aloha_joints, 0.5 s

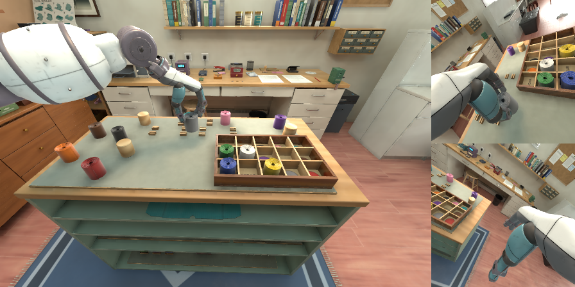R joints 36 81 48 116 88 -103 20, 511 -557 335, 0 0 -100, 100 0 0, 119, tips 21 -14 152, 30 130 154, 6 130 155. L joints 131 51 -84 104 91 -61 7, 778 132 159, 1 -2 -100, -68 73 -2, 46, tips 22 -23 153, 30 -89 155, 6 -90 155. Torso joints 287. Base. Head 4 38. Camera 262 6 430, 79 6 -61, 7 -100 0
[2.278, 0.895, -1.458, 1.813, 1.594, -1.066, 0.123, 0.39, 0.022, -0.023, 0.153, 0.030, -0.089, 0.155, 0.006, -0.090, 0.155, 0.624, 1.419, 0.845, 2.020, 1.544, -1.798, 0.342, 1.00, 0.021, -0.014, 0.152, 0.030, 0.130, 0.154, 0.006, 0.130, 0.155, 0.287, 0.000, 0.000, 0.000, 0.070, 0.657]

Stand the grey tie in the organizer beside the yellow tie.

[2.302, 0.709, -1.477, 1.933, 1.449, -1.071, 0.429, 0.27, 0.022, -0.033, 0.152, 0.030, -0.084, 0.154, 0.006, -0.086, 0.154, 0.624, 1.418, 0.845, 2.021, 1.543, -1.797, 0.342, 1.00, 0.021, -0.014, 0.152, 0.030, 0.130, 0.154, 0.006, 0.130, 0.155, 0.288, 0.000, 0.000, 0.000, 0.067, 0.657]
